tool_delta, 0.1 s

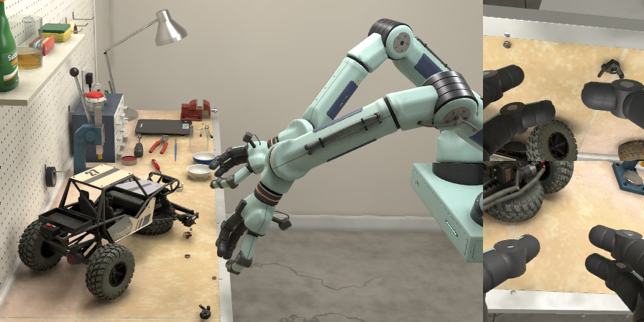R -35 729 1771, -84 53 14, 2 -23 97, 45, tips 0 -35 177, 15 33 178, -15 33 178. L 0 763 1345, -44 90 -1, 18 7 -98, 37, tips 0 27 158, 15 -47 178, -15 -19 160. Camera 860, 2 36 93, 100 -4 0

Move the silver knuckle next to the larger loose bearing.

R492445506498509500501t500500500i500500500m500500500 L500508491500503495495t500495500i500501500m500500500
